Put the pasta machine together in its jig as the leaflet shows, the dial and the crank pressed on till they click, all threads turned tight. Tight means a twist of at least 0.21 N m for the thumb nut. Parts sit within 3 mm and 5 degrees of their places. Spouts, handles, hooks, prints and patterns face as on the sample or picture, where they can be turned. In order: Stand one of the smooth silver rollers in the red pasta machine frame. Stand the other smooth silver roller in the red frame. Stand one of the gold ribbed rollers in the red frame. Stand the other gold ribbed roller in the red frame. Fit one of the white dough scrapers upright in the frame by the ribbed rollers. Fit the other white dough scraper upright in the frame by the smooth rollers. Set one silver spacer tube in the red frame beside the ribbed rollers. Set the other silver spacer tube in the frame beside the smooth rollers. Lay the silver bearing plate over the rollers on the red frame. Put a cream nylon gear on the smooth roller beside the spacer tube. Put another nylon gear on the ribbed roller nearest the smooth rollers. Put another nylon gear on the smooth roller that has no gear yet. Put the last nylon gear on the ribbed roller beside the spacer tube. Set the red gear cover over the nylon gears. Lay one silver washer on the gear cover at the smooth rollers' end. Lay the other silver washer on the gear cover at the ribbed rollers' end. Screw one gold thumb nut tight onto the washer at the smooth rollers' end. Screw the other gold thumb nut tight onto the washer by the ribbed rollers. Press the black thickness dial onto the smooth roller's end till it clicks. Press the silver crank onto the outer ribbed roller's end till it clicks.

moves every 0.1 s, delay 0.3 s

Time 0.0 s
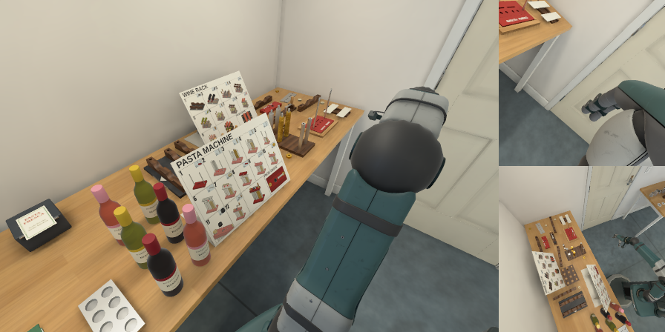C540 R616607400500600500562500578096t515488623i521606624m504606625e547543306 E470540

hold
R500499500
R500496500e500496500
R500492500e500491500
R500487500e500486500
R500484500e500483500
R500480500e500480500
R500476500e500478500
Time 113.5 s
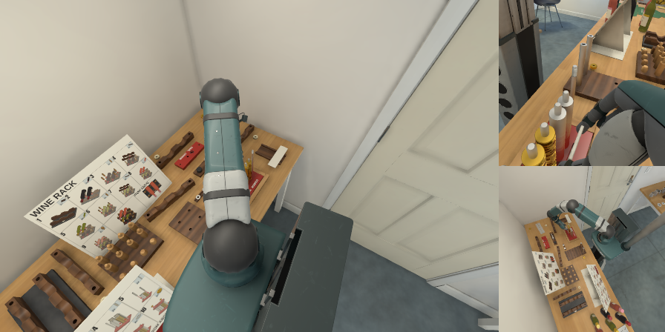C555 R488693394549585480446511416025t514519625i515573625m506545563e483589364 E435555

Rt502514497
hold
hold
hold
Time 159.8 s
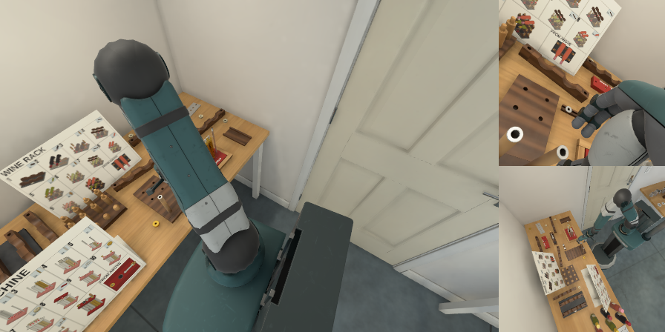C555 R422686364500600500438500578040t516520624i524574625m506574625e457548326 E435555

R500522502500500500500
R500519501
R500514500
hold
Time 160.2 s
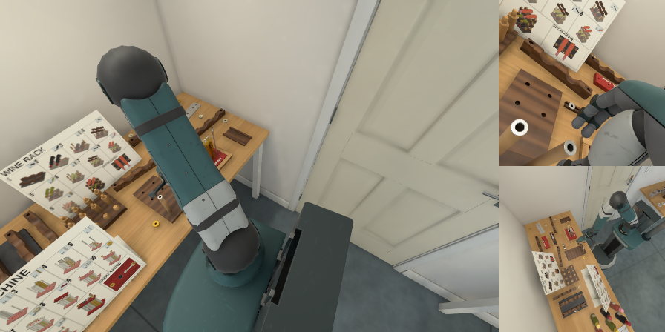C555 R422693364500600500438500578040t516520624i524574625m506574625e453554331 E435555

R500502500
hold
hold
Rt500504500i500495500m500495500
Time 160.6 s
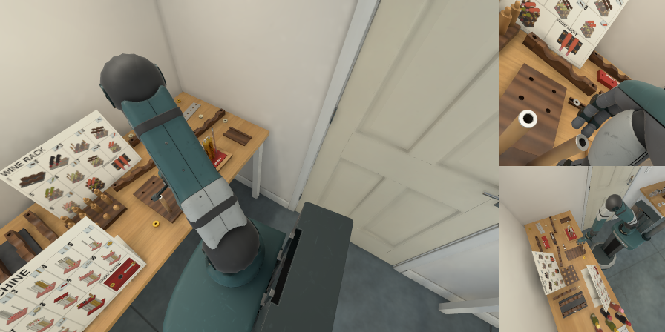C555 R422697365500600500438500578040t516520624i524574625m506574625e452557333 E435555

hold
Rt500504500i500495500m500495500
Rt499504500i500495500m500495500
Rt499504500i500495500m500495500
Rt500504500i500495500m500495500
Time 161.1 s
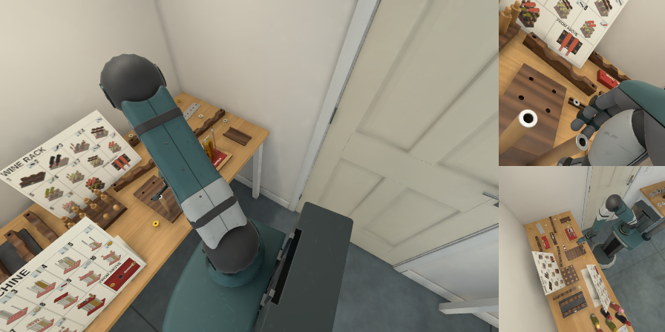C555 R422697365500600500438500578031t516523624i524569625m506569625e452557333 E435555

Rt500504500i500495500m500495500
Rt500504500i500495500m500495500
Rt500504500i500495500m500495500
Rt500504500i500495500m500495500
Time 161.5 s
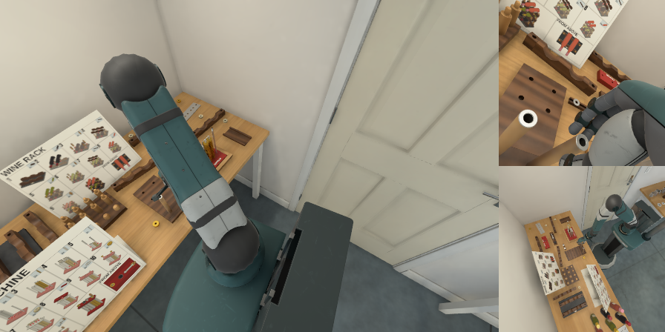C555 R422697365500600500438500578021t515528624i524563625m506563625e452557333 E435555

Rt500505500i500495500m500495500
Rt499500500i500494500m500497500
Rt500503499i500498499m500499499
Rt501509498i499497499m500497498
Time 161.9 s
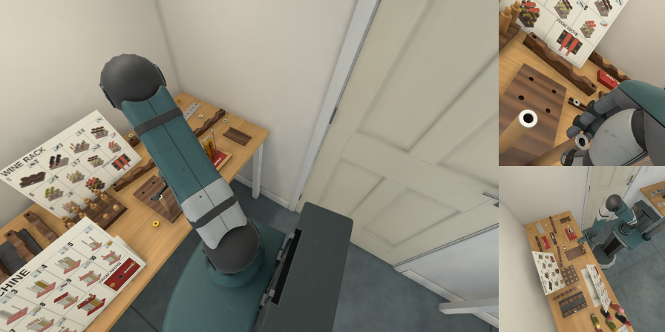C555 R422697365500600500438500578011t515531625i524558626m506557626e452557333 E435555

Rt502514496i498496498m500495497
Rt502514496i498495498m500494497
R500499500t501514496i498492497m500493497
R500496500
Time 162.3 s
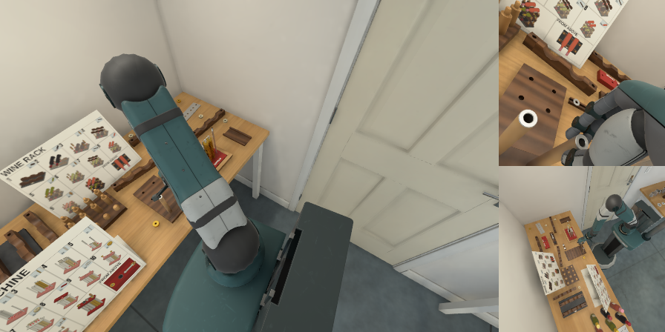C555 R422697365500600500438500578009t515533624i524557626m506557625e452557333 E435555

R500492500
R500485500
R500480500
R501479500
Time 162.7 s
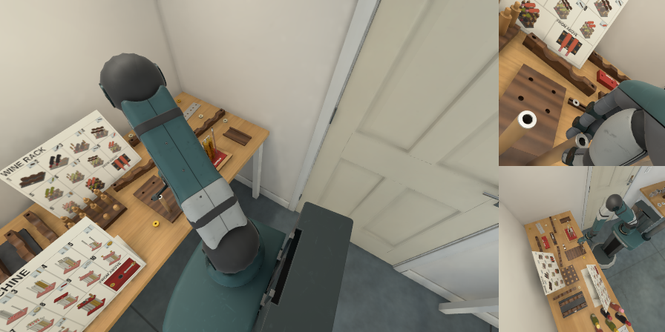C555 R422696365500600500438500578009t515533624i524557626m506557625e452556333 E435555

R500481500
R500488500
hold
hold
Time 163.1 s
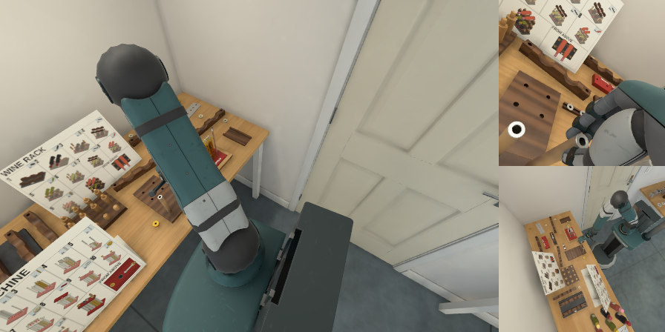C555 R422687365500600500438500578009t515533624i524557626m506557625e456550327 E435555

hold
R500488500
R500474500
R500459500
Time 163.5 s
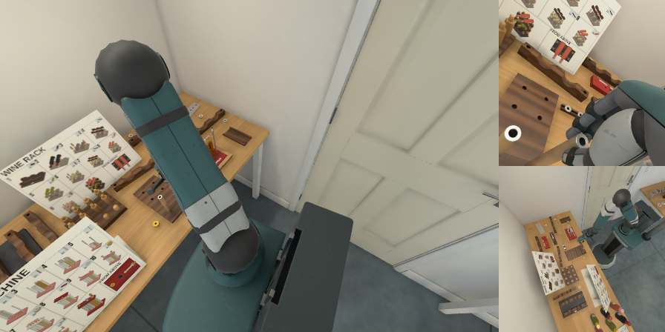C555 R422686365500600500438500578009t515533624i524557626m506557625e457549326 E435555

R500450500
R501445502499501500500
R503445506499502500500
R507448516500504500500
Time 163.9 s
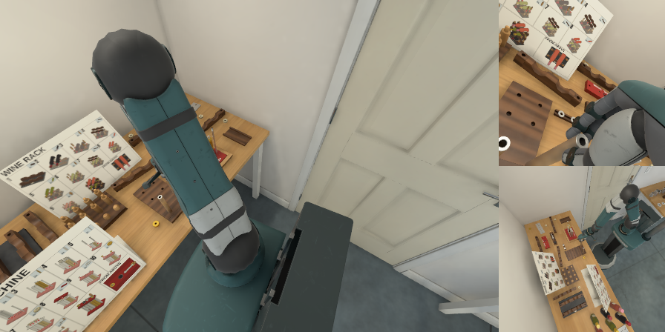C555 R422672365500600500438500578009t515533624i524556626m506557625e466539316 E435555

R511455527500506500500
R516467539500509500500
R519480548500510500500
R522491553500510500500
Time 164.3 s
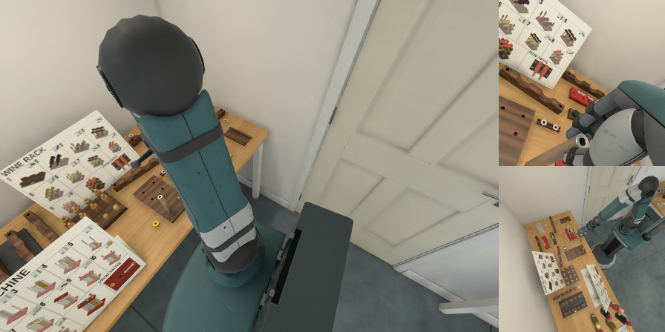C555 R425650371500600500442500582009t515533624i524556626m506557625e478532302 E435555

R523497554501510500500
R525500554501510500500
R526501554501510500500
R526501553501509500500
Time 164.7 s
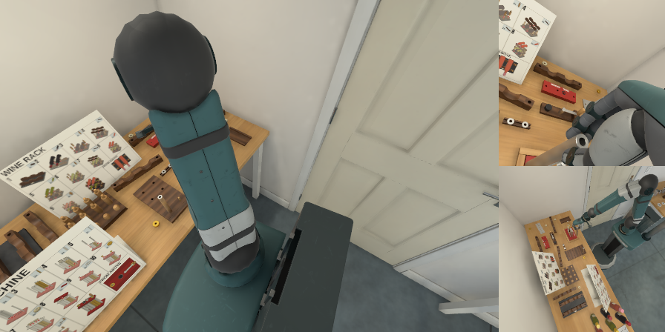C555 R432645390500600500455500589009t515533624i524556626m506557625e479533308 E435555

R526501553501508500500
R527500553501508500500
R527500552501508500500
R526501550501507500500
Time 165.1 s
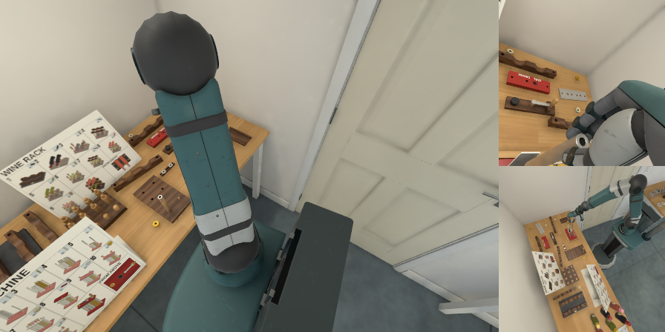C555 R442645412500600500467500594009t515533624i524556626m506557625e478538320 E435555

R524501545501506500500
R519501535501504500500
R514500524501503500500
R507500512
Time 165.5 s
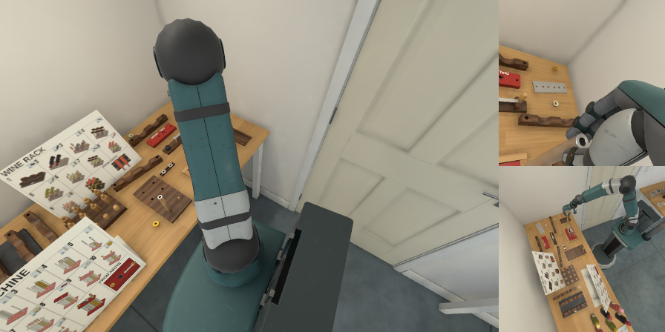C555 R452645432500600500477500597009t515533624i524556626m506557625e480545332 E435555

hold
R501500500t502514496
hold
hold
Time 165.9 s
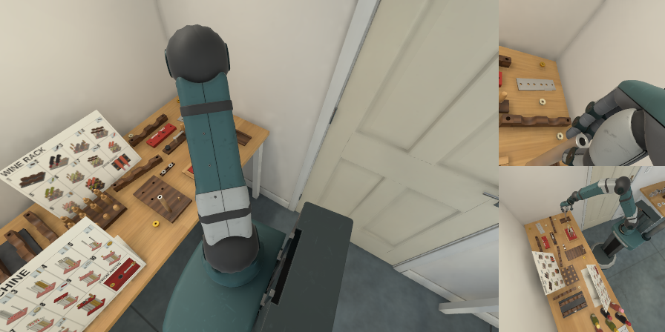C555 R456645439500600501479499598009t515533624i524556626m506557625e480548336 E435555

hold
R500499500
R500497500
R500497500
R500497500
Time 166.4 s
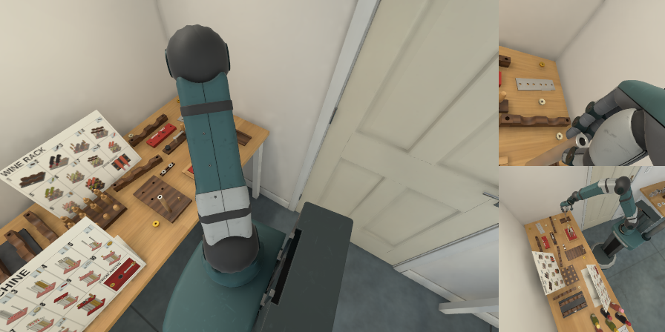C555 R456645439500600501479499598009t515533624i524557626m506557625e481548336 E435555

hold
hold
R500501499
R500503499
